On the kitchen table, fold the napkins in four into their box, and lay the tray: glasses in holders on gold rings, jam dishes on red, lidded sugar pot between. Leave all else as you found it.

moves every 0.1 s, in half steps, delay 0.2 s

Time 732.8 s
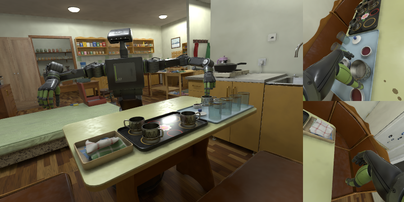C513 R375544445501599486513486402060t515510625i521584625m504585626r488584622l472587609e322515533 L594558527500600500525500597095t515508624i524398625m507399625r490460566l479461559e570501615

hold
hold
L499502498
L499508498
L500518500
L500526500
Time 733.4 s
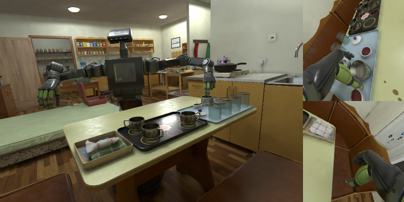C513 R375544445501599486513486402060t515510625i521584625m504585626r488584622l472587609e322515533 L594559526500600500525500597095t515508624i524398625m507399625r490460566l479461559e570501615

L500530500
L500528500
L500520500
L500512500
hold
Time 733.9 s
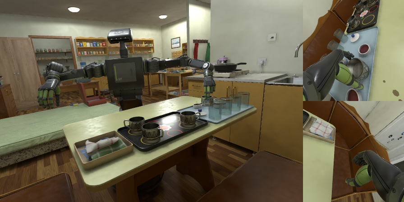C513 R375544445501599486513486402060t515510625i521584625m504585626r488584622l472587609e322515533 L594566526500600500525500597095t515508624i524398625m507399625r490460566l479461559e571502614

hold
L499498498
Lt500494500i500505500m500505500
hold
Lt500495500i500504500m500505500
Lt500495500i500504500m500505500
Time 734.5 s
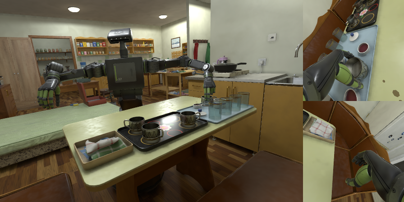C513 R375544445501599486513486402060t515510625i521584625m504585626r488584622l472587609e322515533 L594568526500600500525500597086t515503624i524403626m507402625r490460566l479461559e571503614

Lt500494500i500505500m500505500
Lt500494500m500505500
Lt500495500i500504500m500505500
Lt500495500i500505500m500501500
Lt500499500
Lt500495500i500501500m500503500
Lt501486500i500505500m500507499r500500498l500500498
Lt501476499i499509500m500511499r500500497
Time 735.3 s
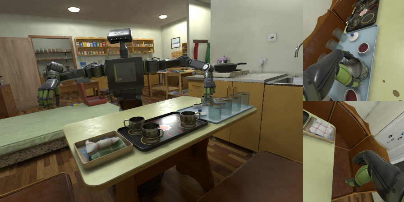C513 R375544445501599486513486402060t515510625i521584625m504585626r488584622l472587609e322515533 L594568526500600500525500597073t515497624i524410625m507408625r490460566l479461559e571503614

Lt502475498i499511500m500512499r500500497l501500497
Lt501474498i499513500m500513499r500500497
Lr500500497l501499498
Lt501475498r500500497l501499498
Lr500500497l500500498
Ll500500498
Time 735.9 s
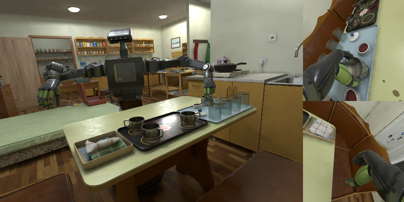C513 R375544445501599486513486402060t515510625i521584625m504585626r488584622l472587609e322515533 L594568526500600500525500597069t515494624i524411625m507410625r490460561l479460556e571503614

Lr500499497l500500498
L499496498
L499492498l500499498
L499484498
L500474500r500499499
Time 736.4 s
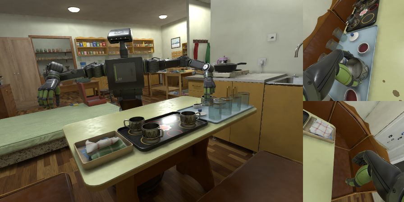C513 R375544445501599486513486402060t515510625i521584625m504585626r488584622l472587609e322515533 L594567526500600500525500597069t515494624i524411625m507410625r490459558l479459552e571503614

L497466500
L496458498
L489460494r499499499
L480468486500498500500
L465478475500496500500
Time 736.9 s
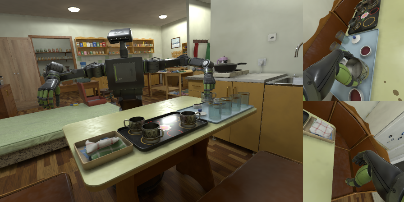C513 R375544445501599486513486402060t515510625i521584625m504585626r488584622l472587609e322515533 L594559526500600500525500597069t515494624i524411625m507410625r490458557l478459551e570501615

L450486467500494500500
L440492459500494500500
L435496456500494500500
L433498455500494500500e513494473
L431498454500494500500e515496468
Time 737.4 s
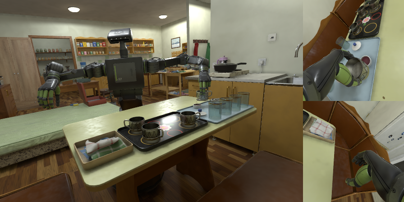C513 R375544445501599486513486402060t515510625i521584625m504585626r488584622l472587609e322515533 L582556518500600500521500598069t515494624i524411625m507410625r490458556l478459551e571498613

L435496456500494500500e515494468
L435498456500494500500e517498461
L436498455500494500500e519504454
L439498455499494498500e519512449
L441500454499492498500
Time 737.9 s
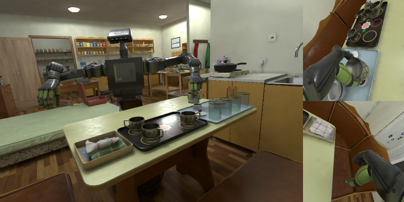C513 R374544445501599486513486402060t515510625i521584625m504585626r488584622l472587609e322516533 L564555506500600500516500599069t515494624i524411625m507410625r490458556l478459551e575497605

L444498451498492501500
L445500450500492500500
L444500448500492500500
L447500448500492500500
L448500450500492500500
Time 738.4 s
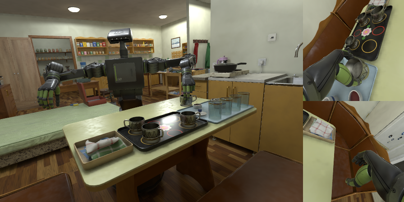C513 R375544445501599486513486402060t515510625i521584625m504585626r488584622l472587609e322516533 L549556493500600500509500600069t515494624i524411625m507410625r490458556l478459551e580501589

L447502448500492500500
L447502448499494498500
L449502451499494498500t503475498r500499500l500499500
L455504455500494500500
L462510459
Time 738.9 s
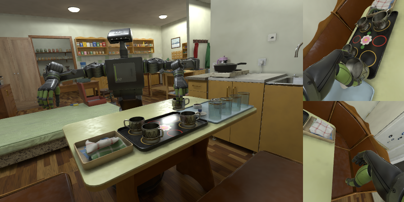C513 R374544445501599486513486402060t515510625i521584625m504585626r488584622l472587609e322516533 L534557477500600500502500600069t515494624i524411625m507410625r490458556l478458551e581511562

L468514464497498500500
L475516471e486512459
L480516477500500500500e488504465
L487512482t500475498i498513500e490504474
L491506489e493506483
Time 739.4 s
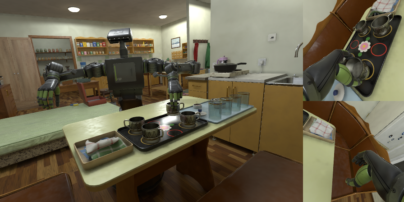C513 R374544445502599486513486402060t515510625i521584625m504585626r488584622l472587609e322515533 L526561468500600500499500600069t516494625i524411625m506410625r490457556l478458551e578515551

L496500495e495502491
Le497502497
hold
hold
hold
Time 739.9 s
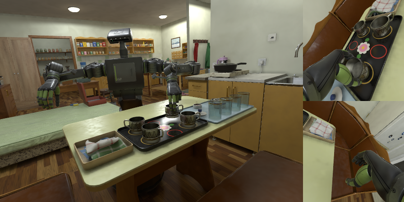C513 R374544445502599486513486402060t515510625i521584625m504585626r488584622l472587609e322515533 L525562466500600500500500600069t515494625i523411625m506410625r490457556l478458551e577516547

hold
L501496504
hold
L501498504
hold
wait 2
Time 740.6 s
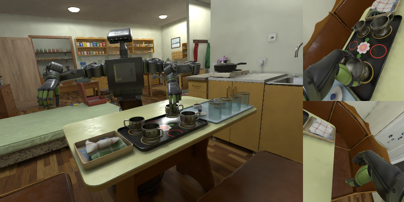C513 R374544445502599486513486402060t515510625i521584625m504585626r488584622l472587609e322516533 L525562466500600500500500600069t515494625i523411625m506410625r490457556l478458551e577516547

L498500501
L498506501t500475497
L501508502
L501508502
L501508502
L498508501
L498506501
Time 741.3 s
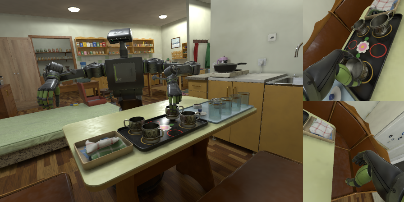C513 R374544445502599486513486402060t515510625i521584625m504585626r488584622l472587609e322516533 L525565466500600500500500600069t514494624i523411625m506410625r490457556l478458551e577517548

L500504503
L501504502
L501502502
L500502503
L500502503
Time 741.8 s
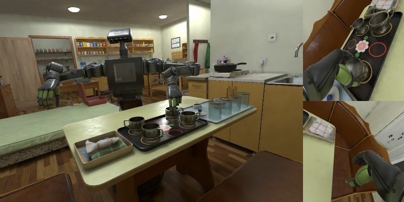C513 R374544445502599486513486402060t515510625i521584625m504585626r488584622l472587609e322516533 L525567466500600500500500600069t514494624i523411625m506410625r490457556l478458551e577518548

L500502503
L501504502
L501498502
hold
hold
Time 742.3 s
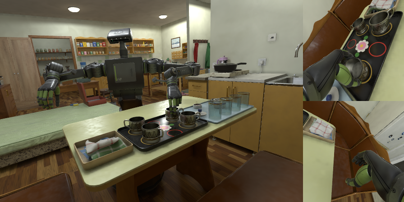C513 R374544445502599486513486402060t515510625i521584625m504585626r488584622l472587609e322515533 L525567466500600500500500600069t514494624i523411625m506410625r490457556l478458551e577518548

L498498501
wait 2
Lt500487500i500506501m500507500
Lt500499500i500500501m500501500
Lt500502500i500498500m500498500
Lt500504500i500496500m500496500
Lt500511500i500490499m500490500r500501502l500501501
Lt501512500m500489500r500500504l501502505
L501498502t501507500m500495500r500501504l500501503
Li500499500l501502504
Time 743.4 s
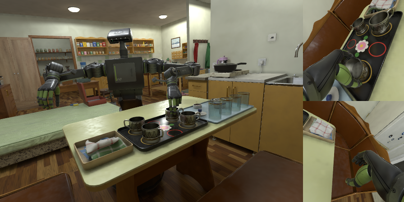C513 R374544445502599486513486402060t515510625i521584625m504585626r488584622l472587609e322516533 L525567466500600500500500600081t514501624i524405626m506404626r490457557l478458551e577518548

L501496502t500499500r500503504l501502503
L501490502t500499500r500502504l501501504
L501482502r500501504l500500502
L498472501l500500502
L501464502
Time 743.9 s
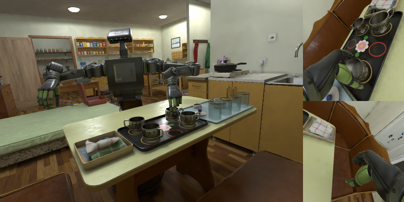C513 R374544445502599486513486402060t515510625i521584625m504585626r488584622l472587609e322516533 L525567466500600500500500600093t515507624i524400625m506399626r490460563l479461558e577518548

L507460502500498500500r500500501
L520460501m500501500
L534462499500496500500
L551466498500494500500t500499500i500501500m500501500
L565470499500492500500m500501500
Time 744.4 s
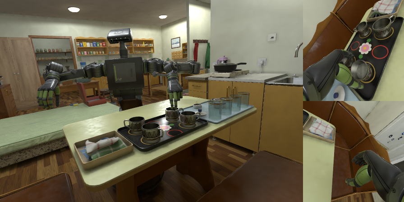C513 R374544445502599486513486402060t515510625i521584625m504585626r488584622l472587609e322516533 L527558466500600500499500600092t515507624i524400625m506399626r490460566l478461560e577515548

L571474499500492500500t500496501i500502501m500501500
L574474496500492500500t500499500i500501500m500501500
L574474493500492500500m500501500
L571480493500492500500
L571486490500492500500
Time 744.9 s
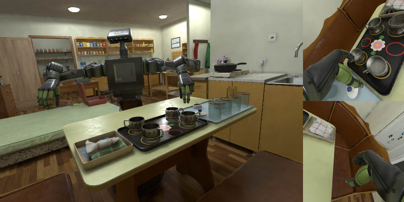C513 R374544445502599486513486402060t515510625i521584625m504585626r488584622l472587609e322516533 L546550465500600500491500600088t515504625i523402626m506401625r490460566l478461560e580511557

L573490486500494500500
L573494483500494500500
L573496483499494498500
L568498483499494498500
L562502483
